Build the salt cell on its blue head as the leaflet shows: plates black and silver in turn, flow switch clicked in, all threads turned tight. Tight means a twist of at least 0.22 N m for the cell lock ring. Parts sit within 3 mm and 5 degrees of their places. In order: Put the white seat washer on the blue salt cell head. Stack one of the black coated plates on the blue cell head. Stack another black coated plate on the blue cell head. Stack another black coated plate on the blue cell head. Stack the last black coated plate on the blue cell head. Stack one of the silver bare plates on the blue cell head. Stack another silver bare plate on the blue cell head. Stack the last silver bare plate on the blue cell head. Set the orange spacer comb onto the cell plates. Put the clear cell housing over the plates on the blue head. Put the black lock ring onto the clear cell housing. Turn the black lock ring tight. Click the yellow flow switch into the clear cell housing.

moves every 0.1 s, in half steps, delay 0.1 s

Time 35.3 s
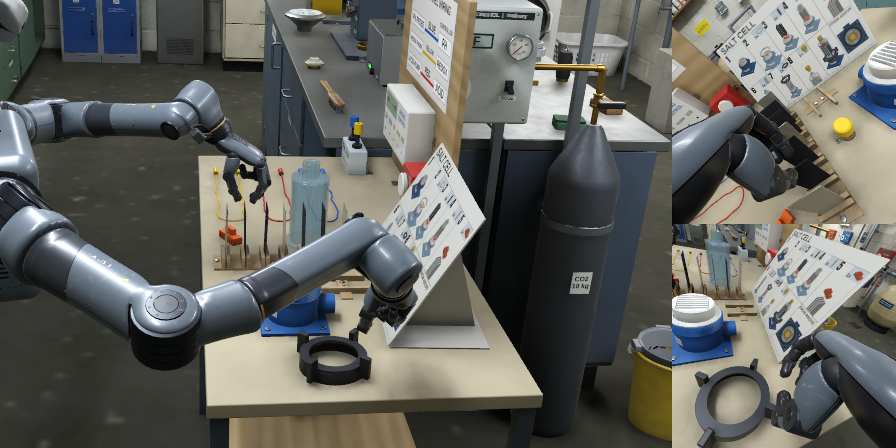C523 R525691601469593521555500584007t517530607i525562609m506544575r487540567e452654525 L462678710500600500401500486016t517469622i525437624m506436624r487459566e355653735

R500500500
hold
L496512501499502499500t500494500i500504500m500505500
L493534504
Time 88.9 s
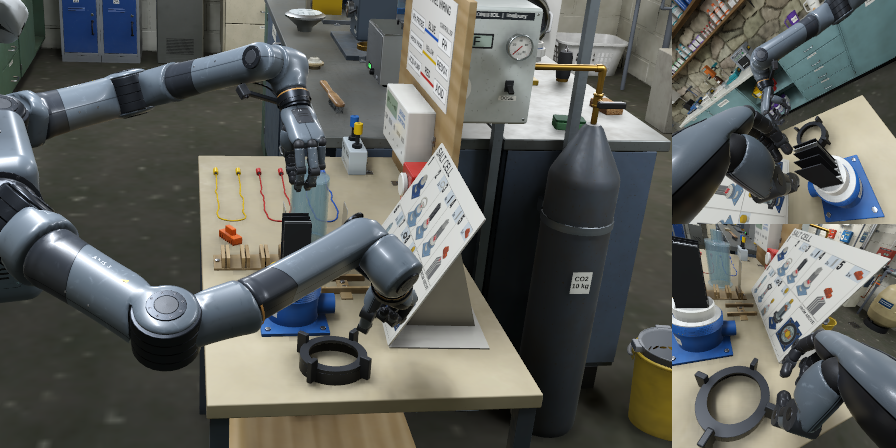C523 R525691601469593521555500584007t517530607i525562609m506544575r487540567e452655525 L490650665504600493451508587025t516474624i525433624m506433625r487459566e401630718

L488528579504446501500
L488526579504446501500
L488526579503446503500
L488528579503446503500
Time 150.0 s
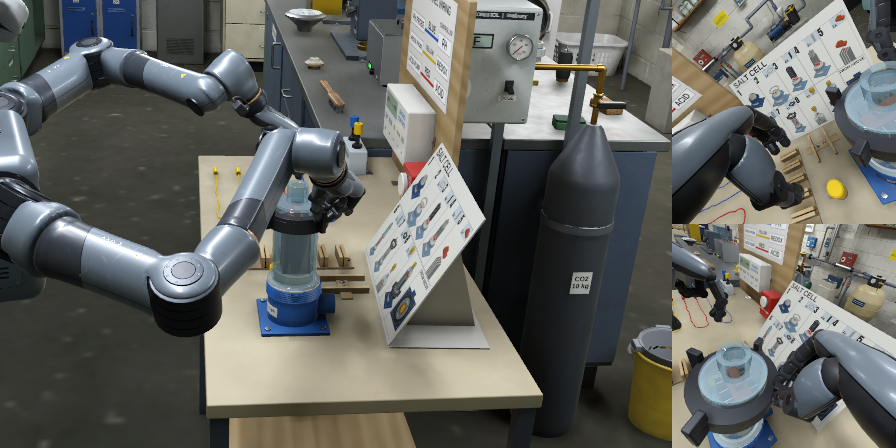C523 R502659641472590533572497569003t517534623i524554625m506554624r486543556e457646532 L482655687500600500404500472050t517487624i527420625m506420624r487460567e381619729

R500588500e489528489
R500578500
R499566501500500497500
R496552501
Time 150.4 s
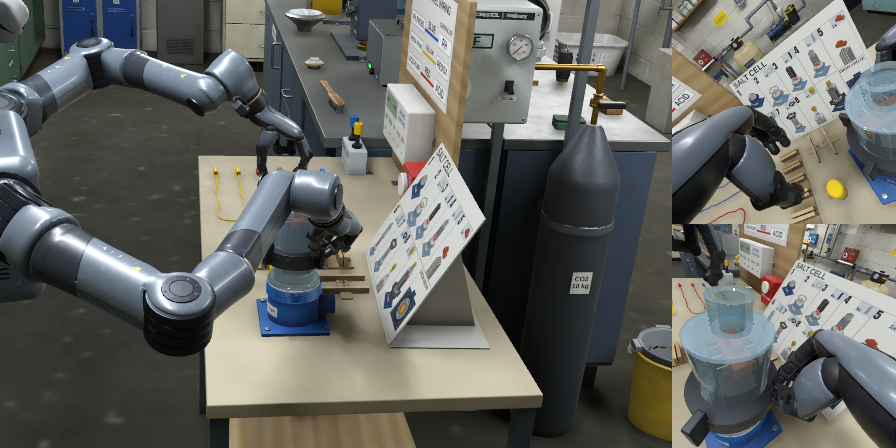C523 R502675641472590533572497570003t517534623i524554625m506554624r486543556e455652530 L482655687500600500404500472050t517487624i527420625m506420624r487460567e381619729

R496540501499500499500
R499530501
R499524501
R499512501
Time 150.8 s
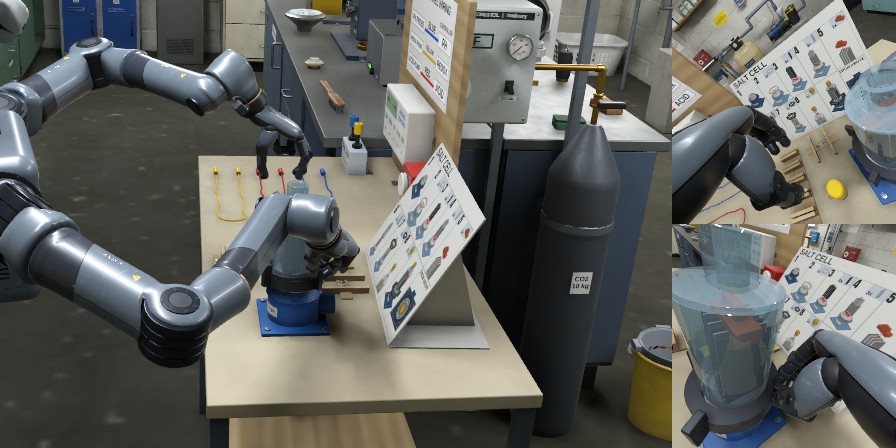C523 R502686641473591532572496570003t517534623i524554625m506554624r486543556e454656530 L482655687500600500404500472050t517487624i527420625m506420624r487460567e381619729

hold
Rt508536482i498479490
hold
R497498503499500499500t506528489i499484493m500487493
R497496503t502510497i500494498m500495498
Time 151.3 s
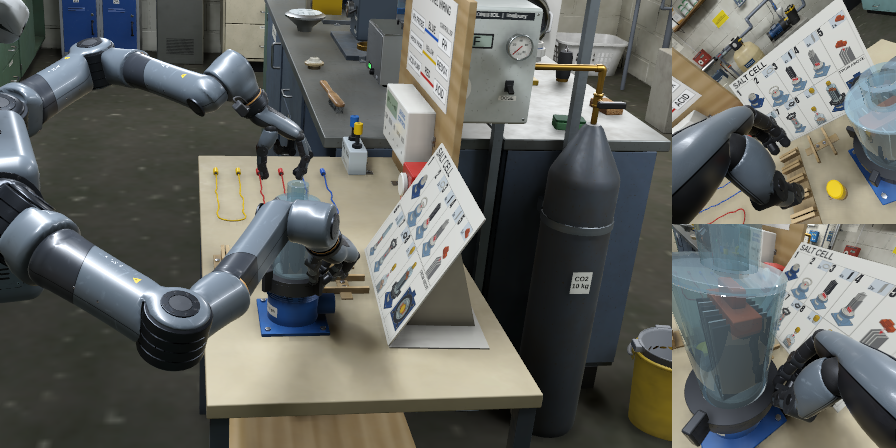C523 R502689641473591532572496569004t516534623i524554625m506554624r486543556e454657530 L482655687500600500404500472050t517487624i527420625m506420624r487460567e381619729

Rt499500500i500501500m500501500
Rt500499500i500501500m500501500
Rt500499500i500502500m500502500
Rt500499499i500502499m500502499
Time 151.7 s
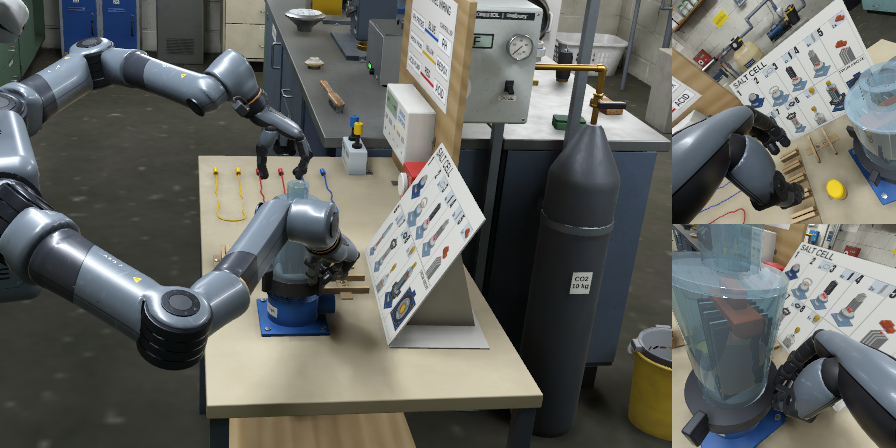C523 R502689641474591532572496569008t516531624i524556625m506555625r486543556e454657530 L482655687500600500404500472050t517487624i527420625m506420624r487460567e381619729

Rt501496499i501507499m500507499r500499502
Rt501493500i501510500m500510500r500499505
R503498497t501495501r500499505 L501500499
R504478493501502501500t500500501r500499505
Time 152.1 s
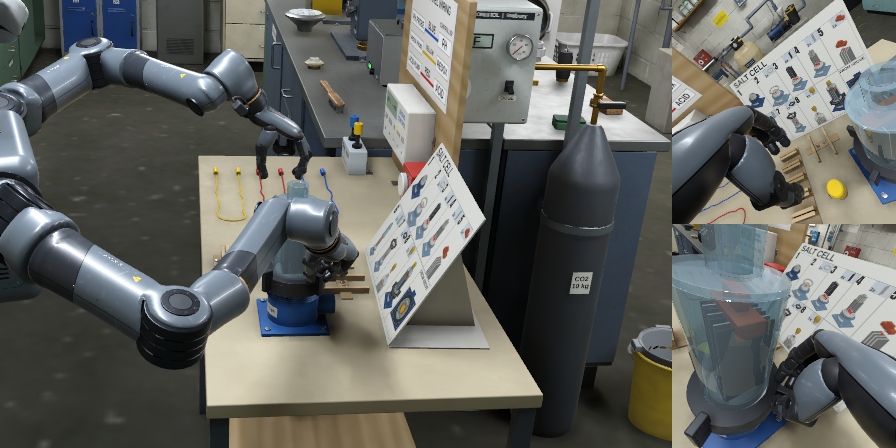C523 R502688642474591532572496570018t516527623i525562624m506562624r487542559e454657530 L481655687500600500404500472050t517487624i527420625m506420624r487460567e381619729

R511458489501504501500t500502500i500501500r500499505
R526460478501512501500r500499504
R539474471500520503500r500499503
R538484479501526504500
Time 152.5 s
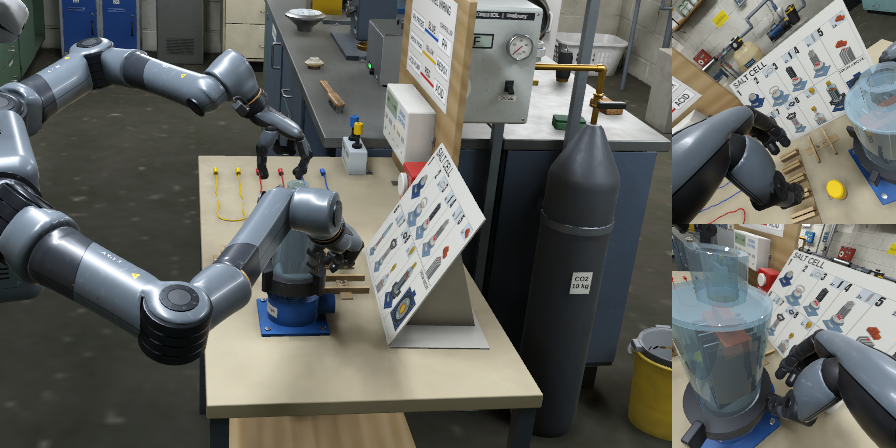C523 R505682639474591534575496566023t517527624i525566625m506566624r487541565e454654529 L482655687500600500404500472050t517487624i527420625m506420624r487460567e381619729

R531486495504530504500
R525488506504532504500
R521486510501532504500
R517488512501526504500 L499500501
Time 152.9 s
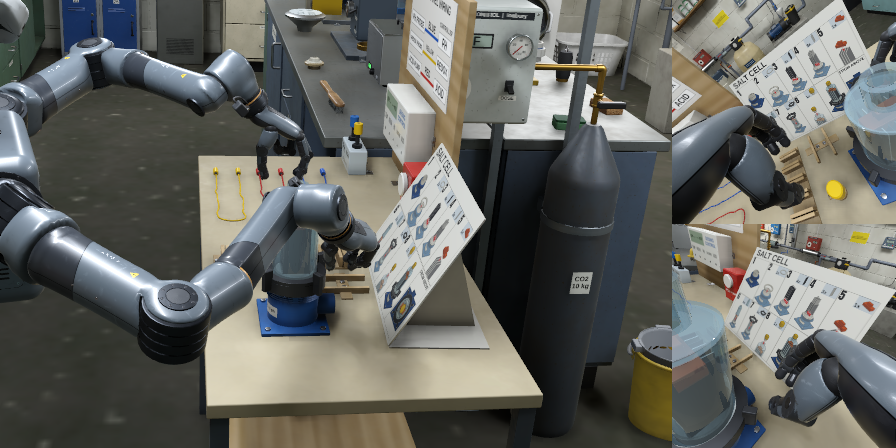C523 R512679637479589541587498549022t517527623i525566625m506566624r487540566e454654529 L482655687500600500404500472050t517487624i527420625m506420624r487460567e381619729

R513490510503520503500
R508496506501512501500
hold
hold
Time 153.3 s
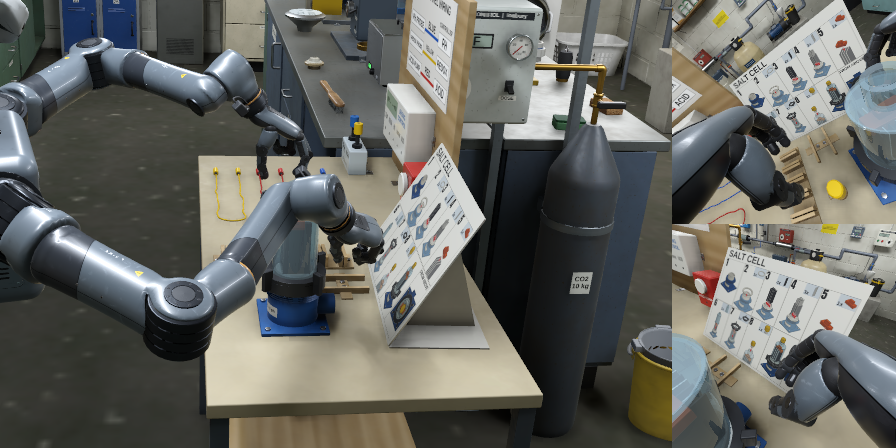C523 R515677639483588544593500536022t517527623i525566625m506566624r487540566e456654532 L482655687500600500404500472050t517487624i527420625m506420624r487460567e381619729

R497500500
Ri500501500
Rt515505500i501511501m500505502r500500501
Rt539523493i504538498m500522505r500499515
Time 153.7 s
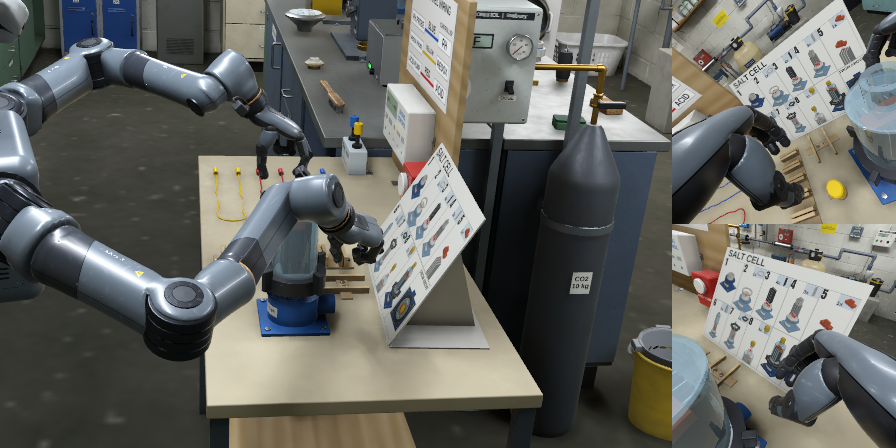C523 R515677639483588544594500535022t517527623i525566625m506566624r487540566e456655532 L482655687500600500404500472050t517487624i527420625m506420624r487460567e381619729

Rt549541478i506559485m500553499r499525546
Rt535555463i506557475m500574479r494576546
Rt502556458m500560473r492597517
Rt488537471r493578483
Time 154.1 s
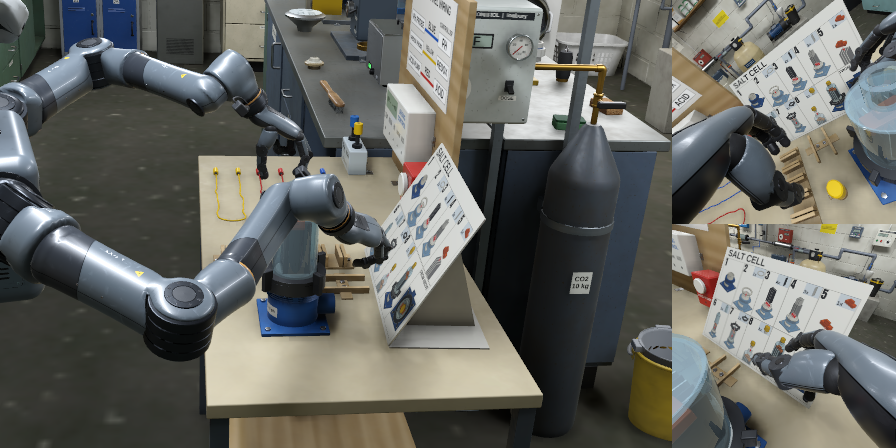C523 R515677639483588544594500535038t564556611i530615618m506605628r487549602e456655532 L482655687500600500404500472050t517487624i527420625m506420624r487460567e381619729

Rt491514489i501506494m500505496r497527486
Rt497499501i499492508m500489509r499506495
Rt498486510i496462524m500450521r502481511
Rt488473512i493431526m500411500r506432511
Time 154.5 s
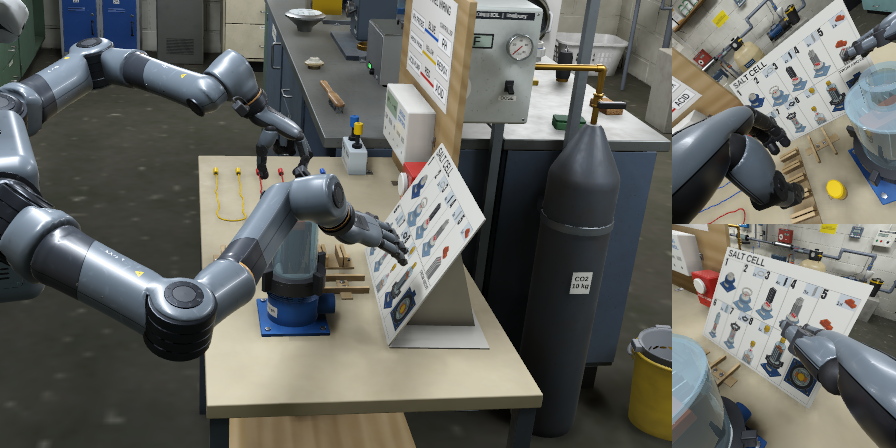C523 R515677639483588544594500535026t562599577i533637602m506646608r479637604e456655532 L482655687500600500404500472050t517487624i527420625m506420624r487460567e381619729

Rt476462508i493427514m500414466r508408478
Rt468458497i495446500m500448451r505429454
Rt476470495i497471495r502471455
Rt487485494i499490497
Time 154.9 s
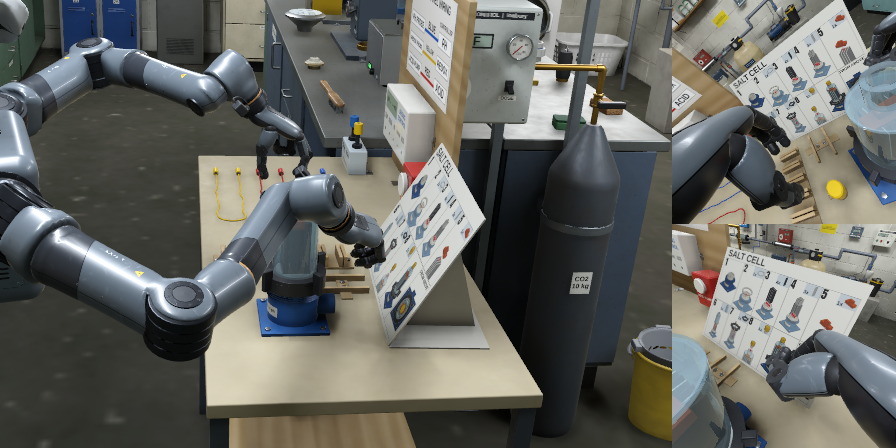C523 R515677639483588544594500535000t539562587i524558627m506547588r487545589e456655532 L482655687500600500404500472050t517487624i527420625m506420624r487460567e381619729

Rt490494494i500502500r500500492
R496506501t490496496i500505502m500500499
R476534512500502500500t491497494i501507503e494512497
R457564522499502499500t491496496
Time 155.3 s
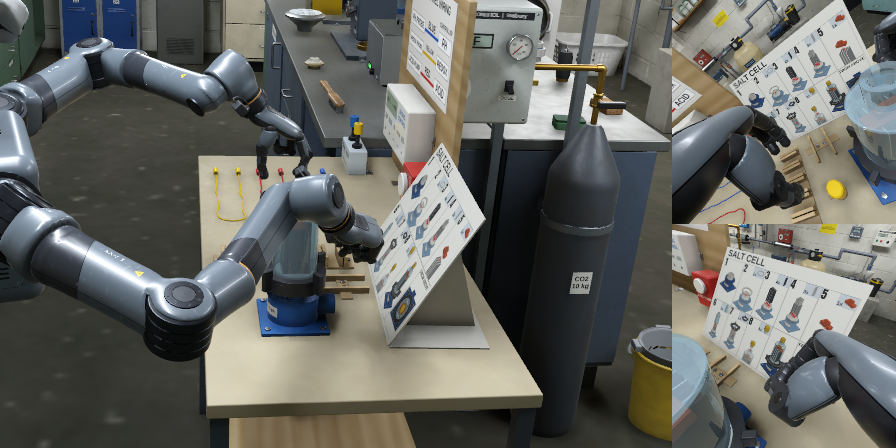C523 R515677639483588544594500535000t535548587i523536618m506544576r487540567e455655531 L482655687500600500404500472050t517487624i527420625m506420624r487460567e381619729

R460564519t491496494i501509504
R474548508500502500500t491496496
R479528490500506500500t491496494
R471516473500514500500t491495496
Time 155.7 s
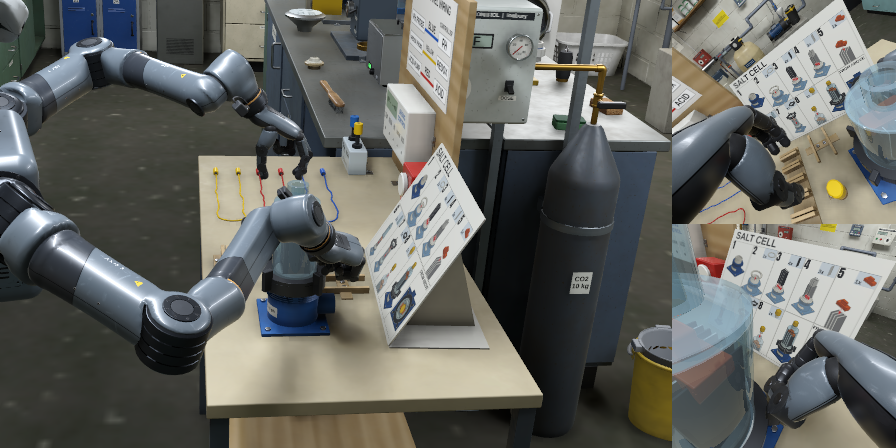C523 R508689643484588544594500534000t535546586i522534617m506544575r487540567e453660531 L482655687500600500404500472050t517487624i527420625m506420624r487460567e381619729

R452506460500522500500t492495494i501512506 L499498499
R434502455500526500500t492495495i501514507
R423502469500528500500i501511505
R417502489500528500500t498500498i500505502e483518488
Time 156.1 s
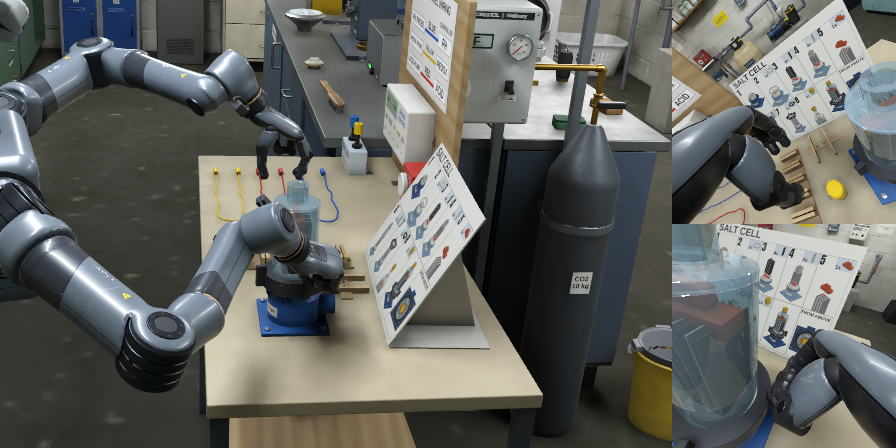C523 R499691635491588546598500520000t528542582i523546623m506544575r487540567e447663523 L482655687500600500404500472050t517487624i527420625m506420624r487460567e381619729

R418502513500528500500t498501498i500503501
R426498525500526500500i500501500
R459482512t499501499i500501500 L500500503
R504468490499496501500t499501499
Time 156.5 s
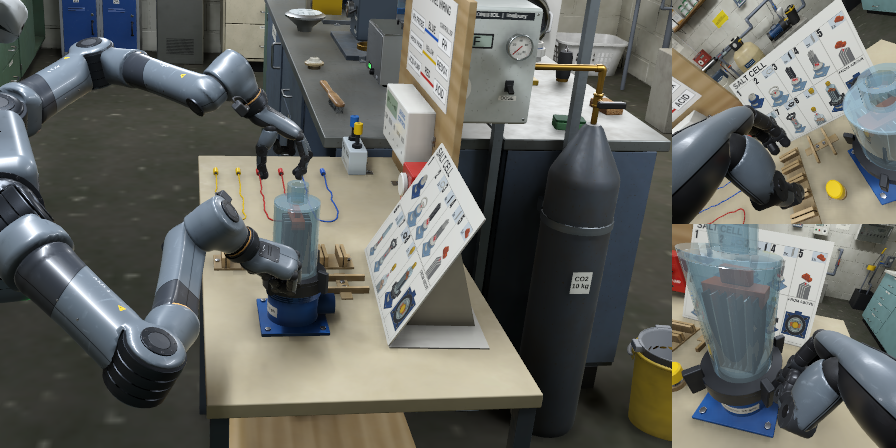C523 R482691635501588547600499499000t525542581i524550625m506544575r487540567e445669524 L482655686500600500404500472050t517487624i527420625m506420624r487460567e381619729

R553468474499480501500t499501499i500498499
R587474471500470503500t499501499i500496499
R603484494501466501500e514458495
R604492524500466500500t500501499
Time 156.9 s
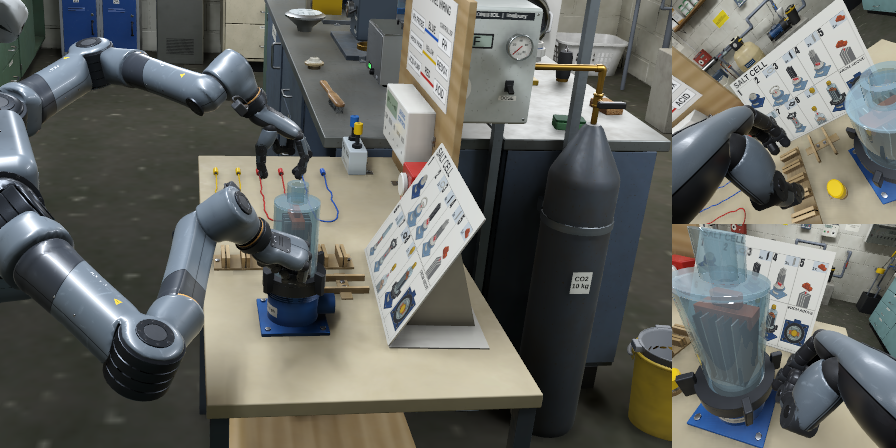C523 R488686633497589546600500506000t524543581i524549624m506544575r487540566e446663520 L481655687500600500404500472050t517487624i527420625m506420624r487460567e381619729

R586502551500470500500i500499500
R560512564501474499500
R526524547501484499500
R498532518
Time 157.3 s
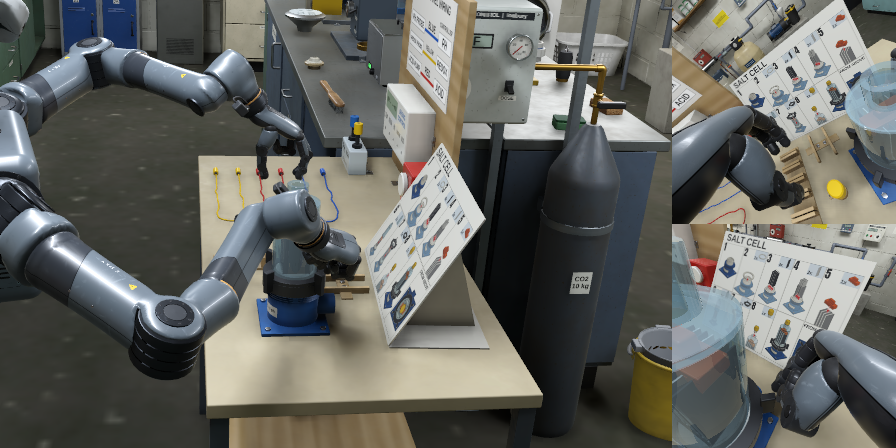C523 R508686640485588544595501532000t524543581i523547624m506544575r487540566e453660530 L482655687500600500404500472050t517487624i527420625m506420624r487460567e381619729

R480528488500506497500 L499498496
R468518470501514499500
R452508460500522500500
R435504460500526500500e468506456
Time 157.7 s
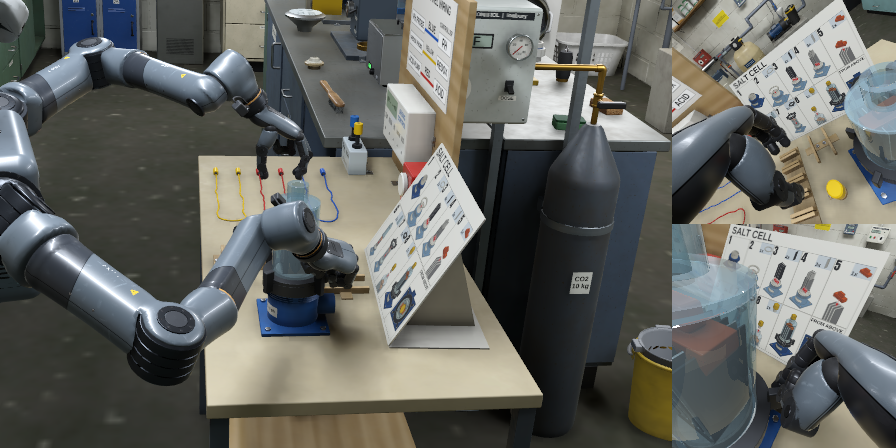C523 R505691640487588545596500529000t524543581i523547624m506544575r487540566e451663528 L482655687500600500404500472050t517487624i527420625m506420624r487460567e381619729

R423502472500528500500
R417502489500528500500 L499500501
R416500512499528501500 L499500501
R426496525499526501500
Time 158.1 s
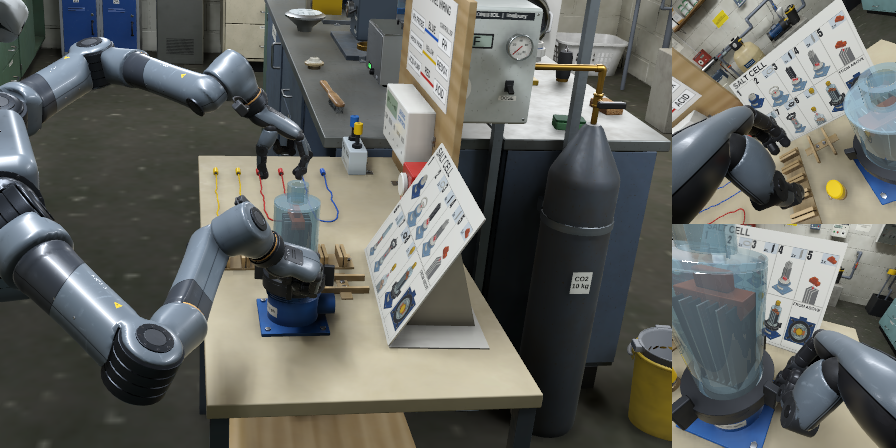C523 R490692633496588547600499509000t524543581i523547624m506544575r487540566e444667521 L482655687500600500404500472050t517487624i527420625m506420624r487460567e381619729

R460482511
R504468487500496500500
R551468472499480501500e502454465
R585476473499472501500e505448468
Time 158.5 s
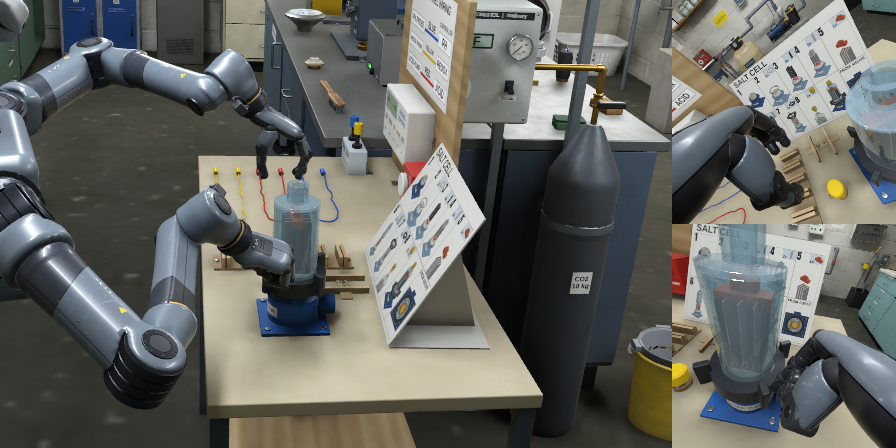C523 R482688635501588547600500500000t524543581i523547624m506544575r487540566e445669524 L481655687500600500404500472050t517487624i527420625m506420624r487460567e381619729

R603484497500468500500
R604492527500466500500
R586502553500468500500
R560512562501474499500
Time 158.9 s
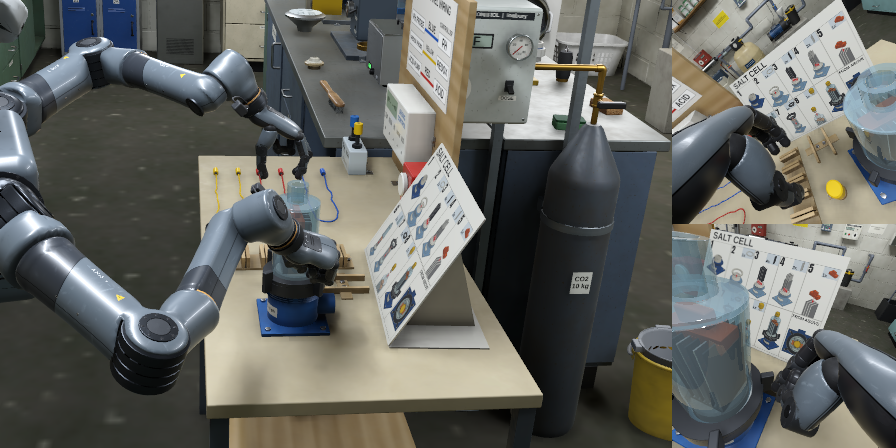C523 R501685634490589545598500522000t524543581i523547624m506544575r487540566e448661523 L482655687500600500404500472050t517487624i527420625m506420624r487460567e381619729

R525524546501484499500
R498532518
R479528490501506499500
R468518470501516499500 L500498497
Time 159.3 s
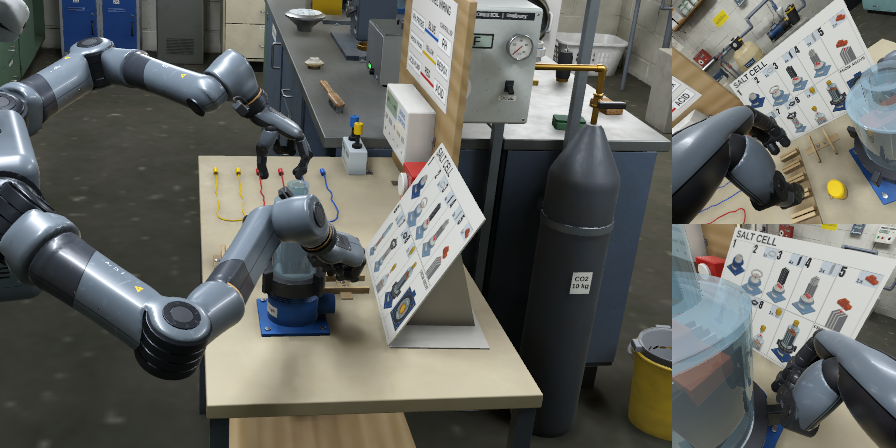C523 R508690643484588544594500534000t524543581i523547624m506544575r487540566e453663532 L482655687500600500404500472050t517487624i527420625m506420624r487460567e381619729

R452508460500522500500e471508456
R435504460500526500500e469504454
R423502472500528500500e472514469
R415502491500528500500 L499500501
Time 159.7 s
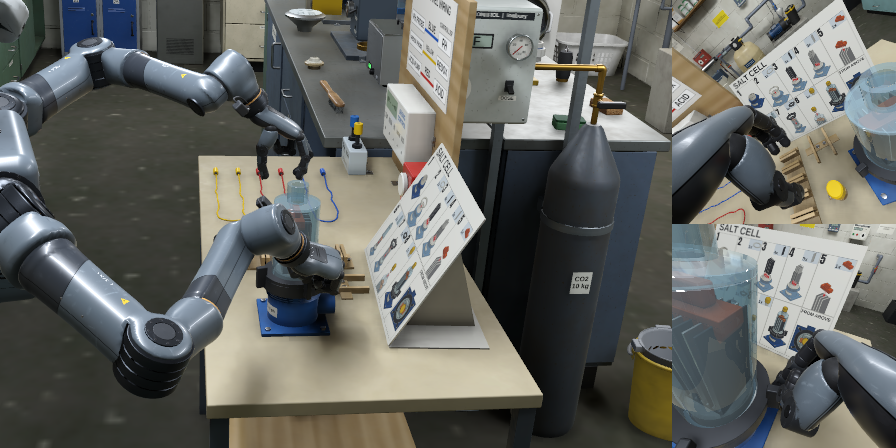C523 R499692635491588546598500520000t524543581i523547624m506544575r487540566e447665523 L482655687500600500404500472050t517487624i527420625m506420624r487460567e381619729

R416502512499528501500 L499500501
R428498523499526501500
R462482509500512500500
R503468489500496500500
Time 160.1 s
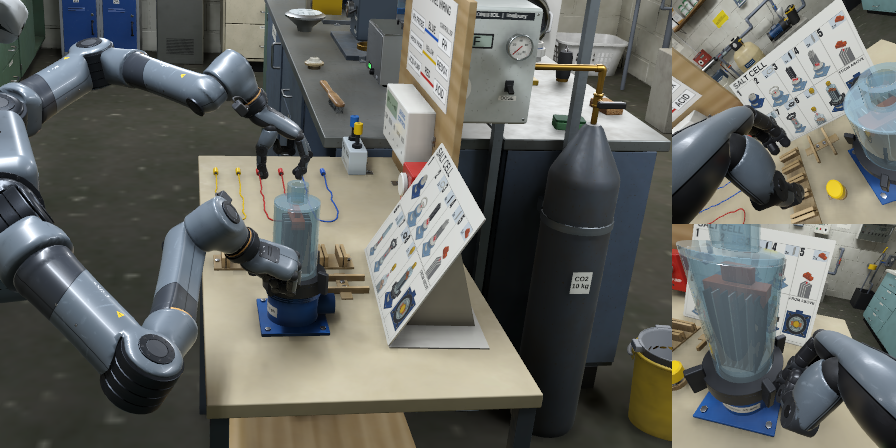C523 R482692635501588547600500499000t524543581i523547624m506544575r487540566e444672525 L482655687500600500404500472050t517487624i527420625m506420624r487460567e381619729

R551468472499482501500
R585474473499472501500
R603484497500466500500e518458496
R604494527500466500500
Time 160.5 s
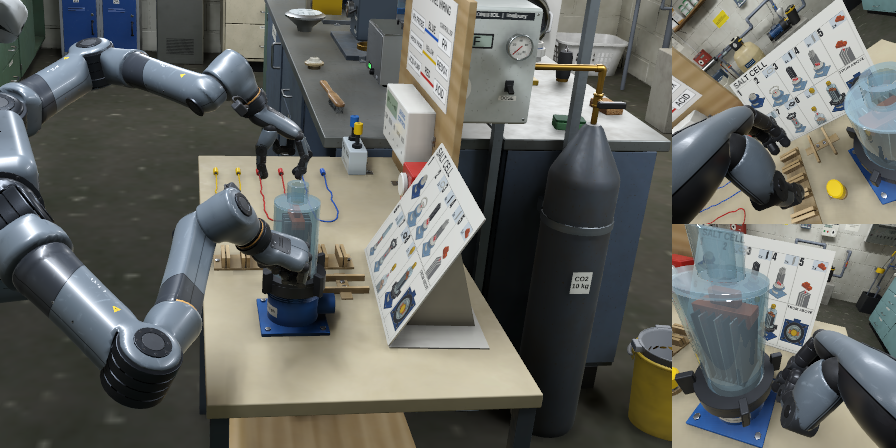C523 R488686632497588546600500506000t524543581i523547624m506544575r487540566e445666521 L481655687500600500404500472050t517487624i527420625m506420624r487460567e381619729

R584504552500468500500
R560510562500474500500
R531506543501484499500
R508502517
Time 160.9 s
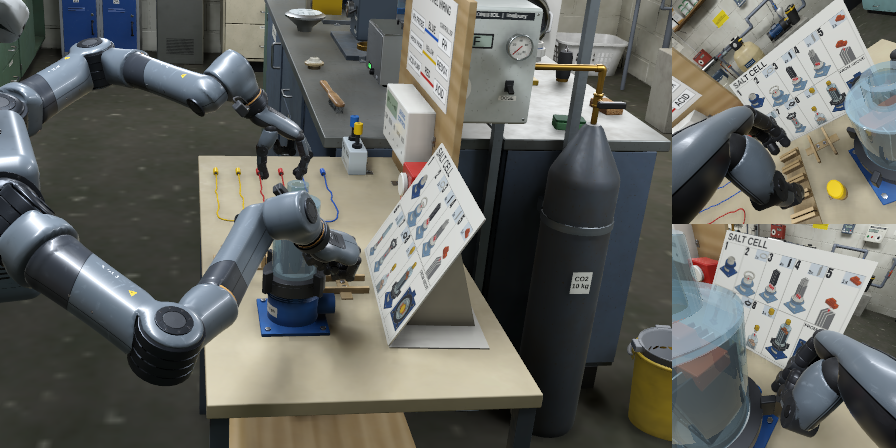C523 R508686640485588544595500532000t524543581i523547624m506544575r487540566e452663531 L482655687500600500404500472050t517487624i527420625m506420624r487460567e381619729

R500500500
hold
R500502500
R496518504500498500500
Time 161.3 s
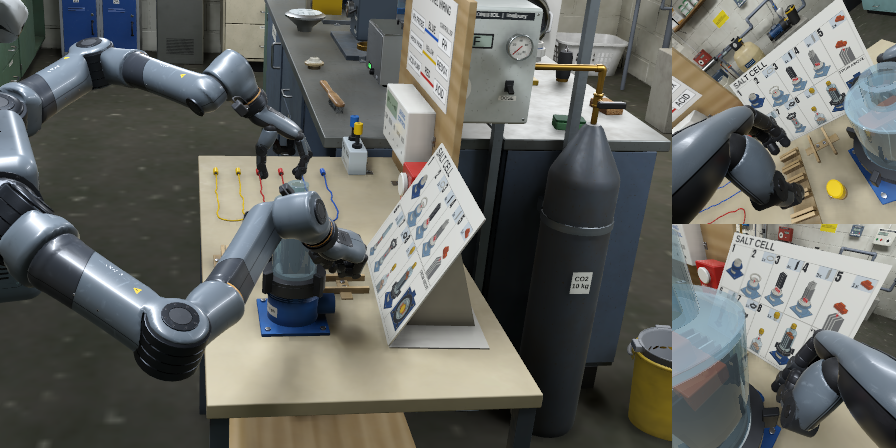C523 R509686642484588544594500534000t524543581i523547624m506544575r487540566e453663532 L482655687500600500404500472050t517487624i527420625m506420624r487460567e381619729

R490530504 L500500500
R480528491500504500500
R468516473500512500500
R452506460500520500500
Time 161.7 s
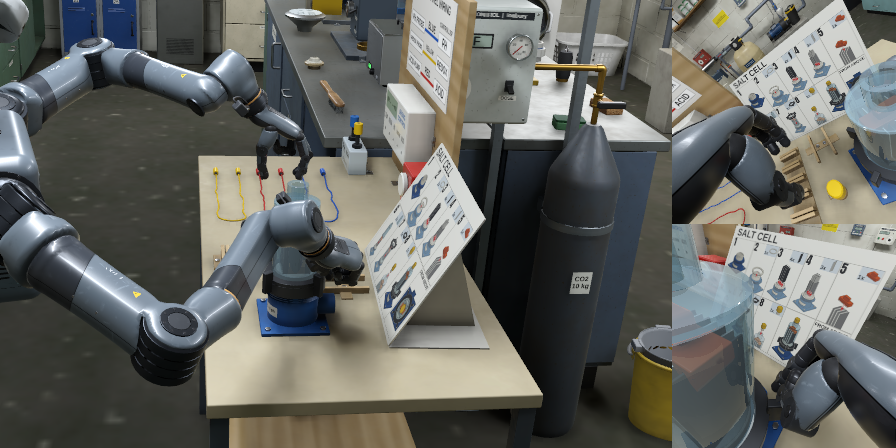C523 R507691642484588544594500534000t524543581i523547624m506544575r487540566e451665531 L482655687500600500404500472050t517487624i527420625m506420624r487460567e381619729

R435502457500526500500 L497498500
R423502469500528500500e469512466
R418502488500530500500e479518484
R419502509499530501500
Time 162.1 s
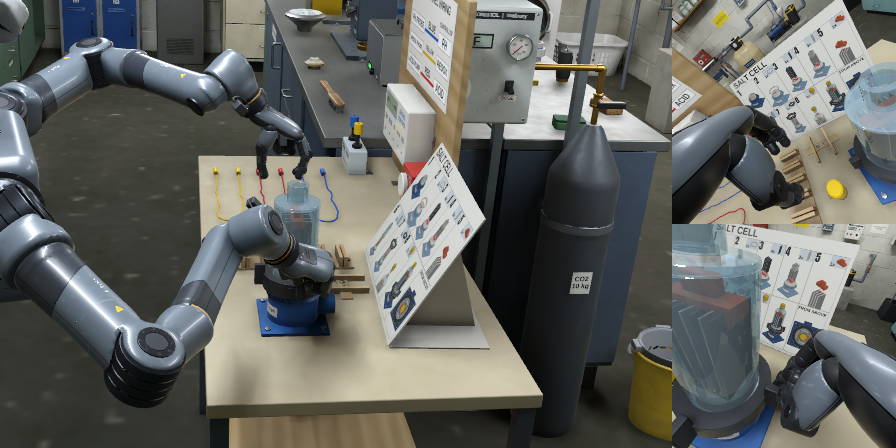C523 R495692634493588546599499517000t524543581i523547624m506544575r487540566e444668522 L482655687500600500404500472050t517487624i527420625m506420624r487460567e381619729

R426498522499526501500
R460482508500512500500
R503468486500496500500
R551468472499482501500
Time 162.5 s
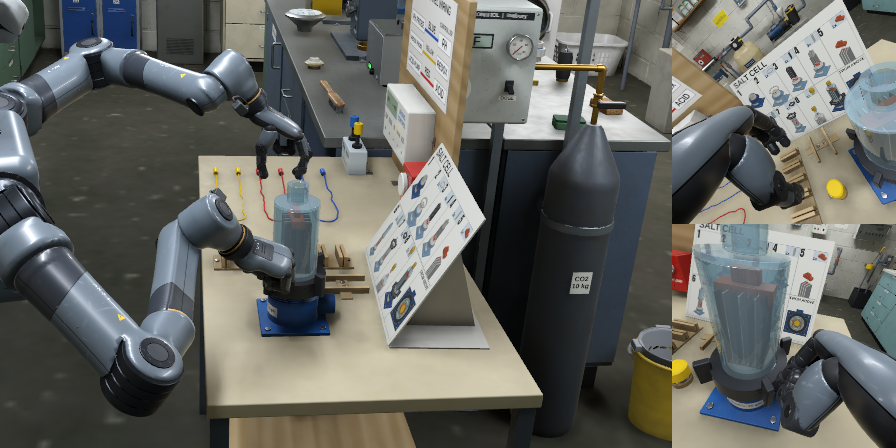C523 R481691635501588547600499500000t524543581i523547624m506544575r487540566e444673525 L481655687500600500404500472050t517487624i527420625m506420624r487460567e381619729

R585474476499470501500
R603484500501466501500
R603494528501466501500
R583504553500470500500
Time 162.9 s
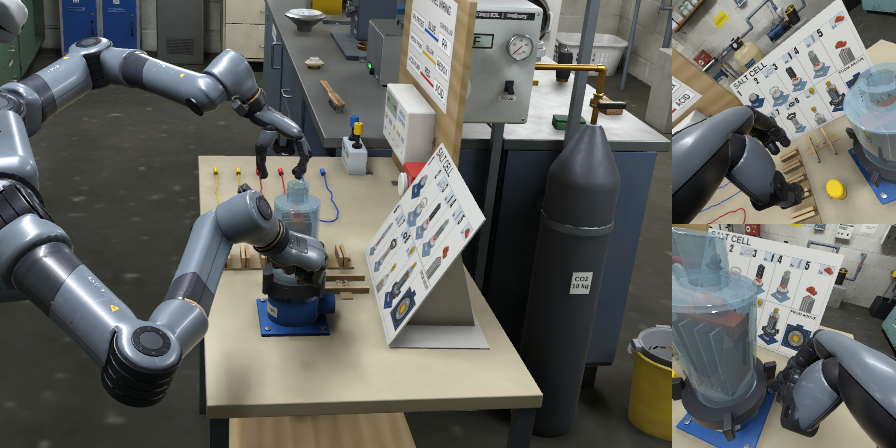C523 R496685632491588546598500518000t524543581i523547624m506544575r487540566e445666522 L481655687500600500404500472050t517487624i527420625m506420624r487460567e381619729

R557510564501474499500e539492563
R525524546501484499500
R500534517
R480530488499506499500 L500500497
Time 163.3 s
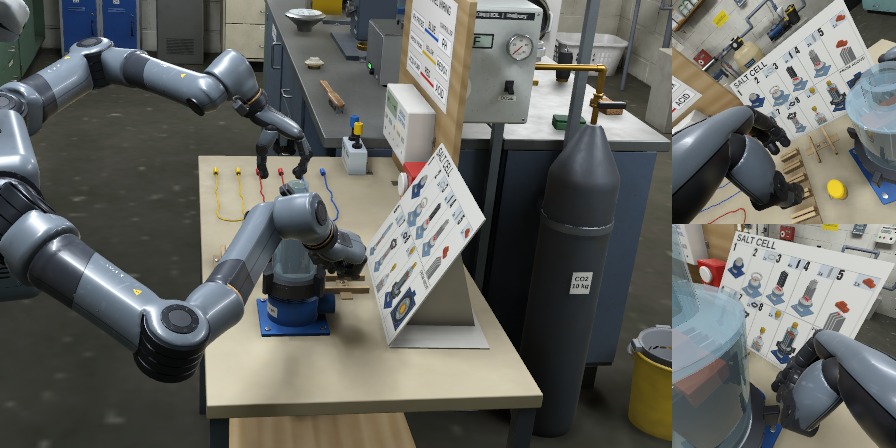C523 R509687642483588544594501535000t524543581i523547624m506544575r487540566e453664533 L482655687500600500404500472050t517487624i527420625m506420624r487460567e381618729

R468516470501514499500
R452508460501522499500
R437504458500528500500
R423502472499528501500
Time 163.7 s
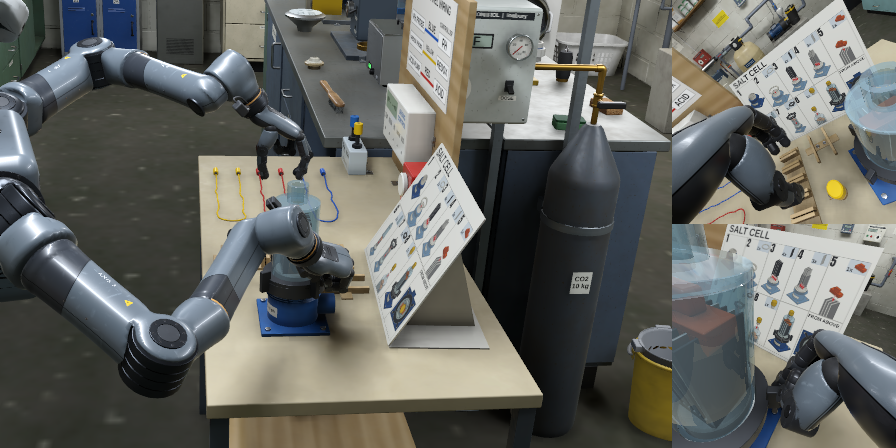C523 R503692637488588546596500527000t524543581i523547624m506544575r487540566e448668527 L482655687500600500404500472050t517487624i527420625m506420624r487460567e381619729

R417502489499528501500
R418500510500528500500e493528513 L499500501
R426496522500526500500
R460482508
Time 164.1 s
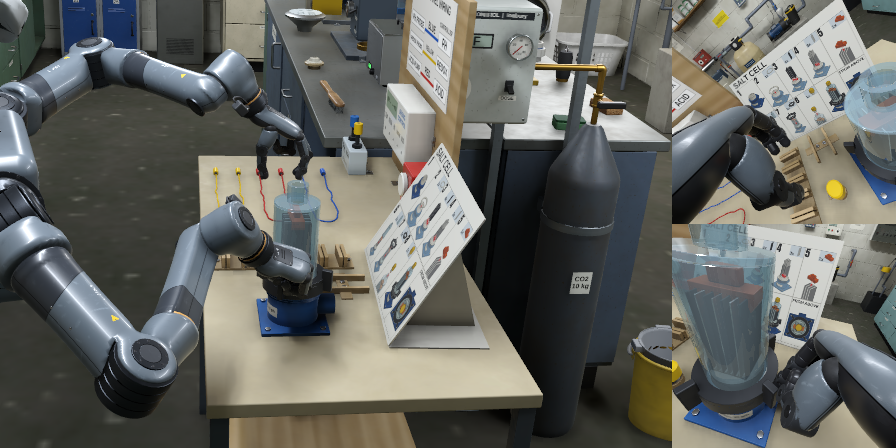C523 R486692634497588547600500506000t524543581i523547624m506544575r487540566e442673524 L482655687500600500404500472050t517487624i527420625m506420624r487460567e381619729

R502468487499496501500
R551468472499480501500
R587474474500472500500
R605484498500468500500
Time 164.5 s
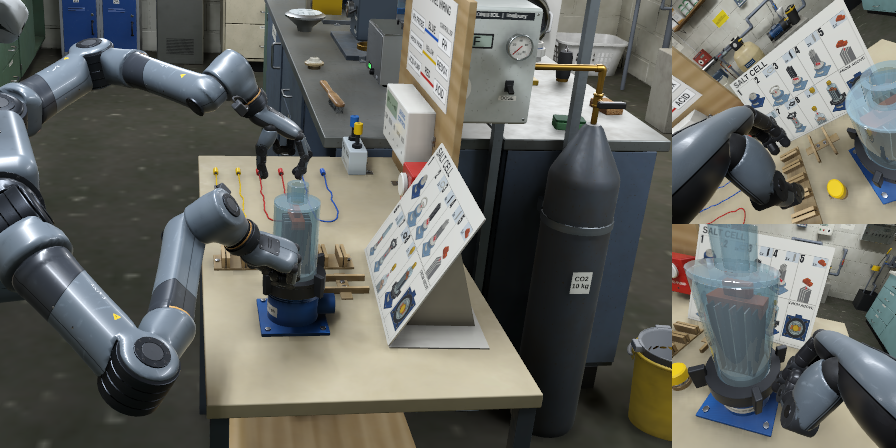C523 R486687633497588547600500506000t524543581i523547624m506544575r487540566e443671523 L481655687500600500404500472050t517487624i527420625m506420624r487460567e381619729

R604494530500466500500
R584504555500468500500
R557512564500474500500e539490560
R525524546501484499500
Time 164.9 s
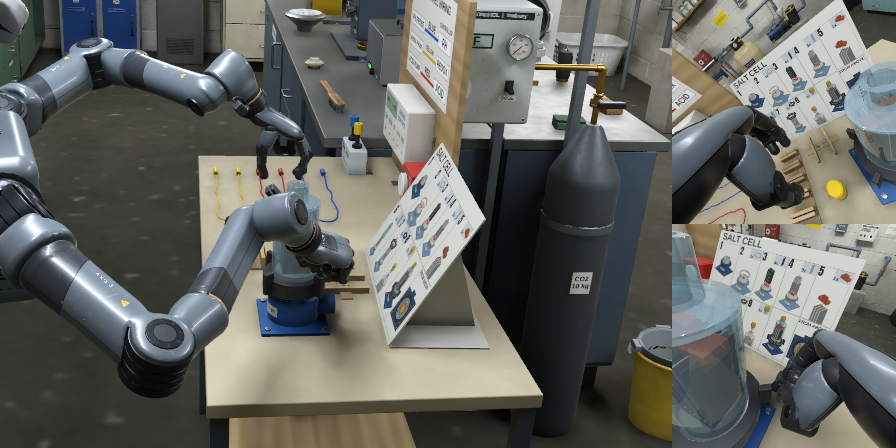C523 R504686635487588545596500527000t524543581i523547624m506544575r487540566e450666528 L482655687500600500404500472050t517487624i527420625m506420624r487460567e381619729

R498532518
R479530487501506499500 L499498496
R468518470501516499500
R452508460500522500500
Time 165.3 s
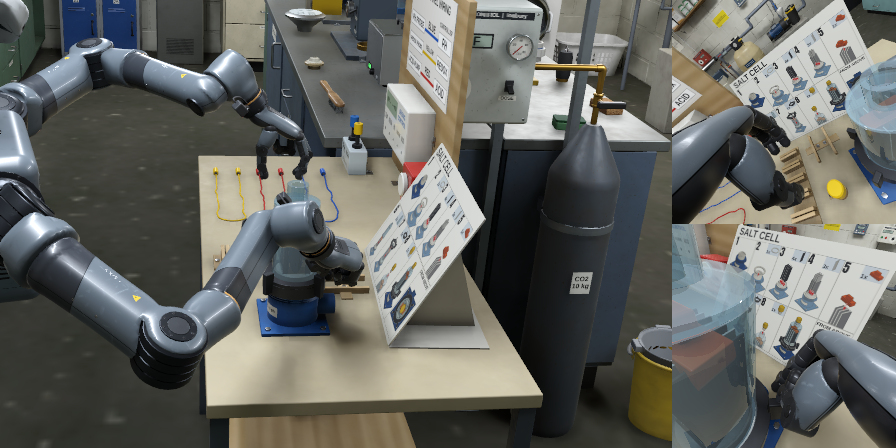C523 R507691642484588544594500535000t524543581i523547624m506544575r487540566e451667532 L482655687500600500404500472050t517487624i527420625m506420624r487460567e381619729

R437504458500526500500
R425502469500528500500
R417502489499528501500
R415500510499528501500 L499500501
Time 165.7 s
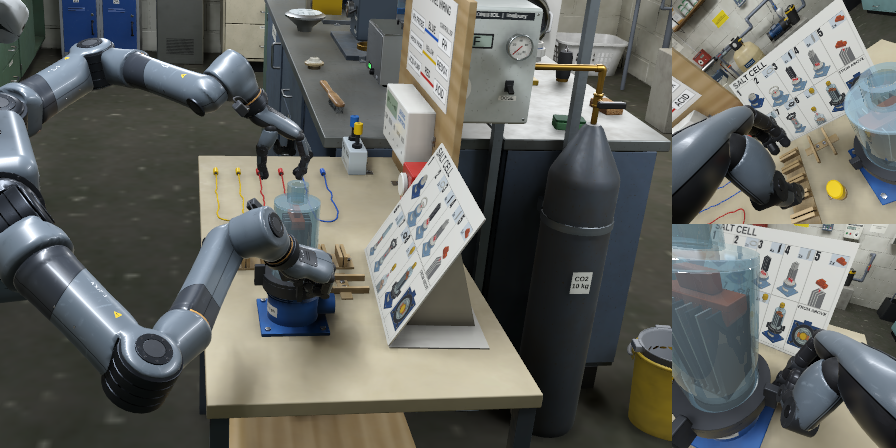C523 R497693634491588546598500519000t524543581i523547624m506544575r487540566e443671523 L482655687500600500404500472050t517487624i527420625m506420624r487460567e381619729

R426498522500526500500e501528533
R460482508
R503468486499496501500
R551468472499480501500
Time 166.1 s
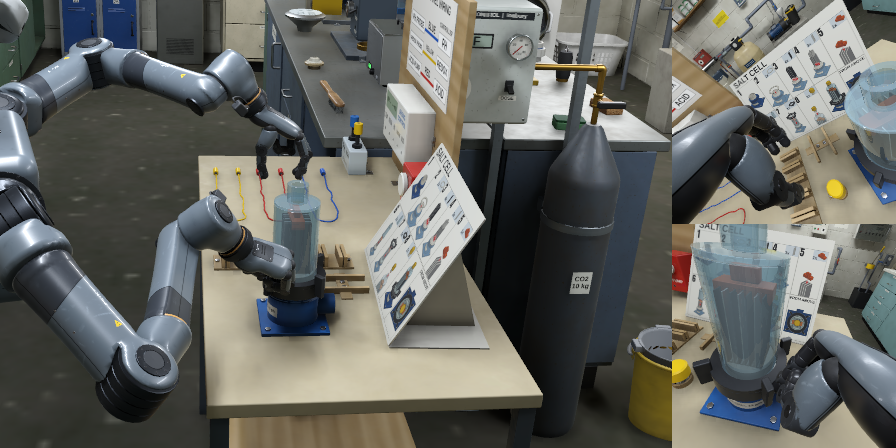C523 R481691635501588548600499500000t524543581i523547624m506544575r487540566e442676526 L482655687500600500404500472050t517487624i527420625m506420624r487460567e381619729

R587476474499472501500
R605486498500468500500
R604494530500466500500
R584502555500468500500
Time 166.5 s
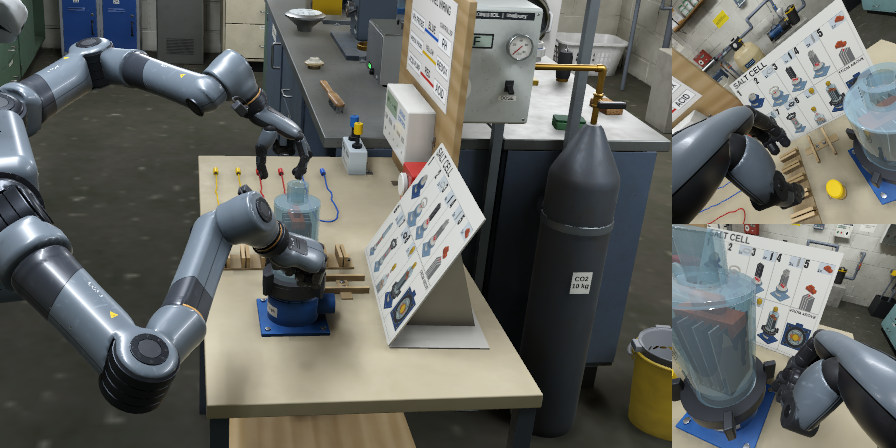C523 R496686632492588546598500517000t524543581i523547624m506544575r487540566e444669523 L482655686500600500404500472050t517487624i527420625m506420624r487460567e381619729

R557510564501474499500
R525524546501484499500
R497534517e501508510 L499498499
R480530488501506499500
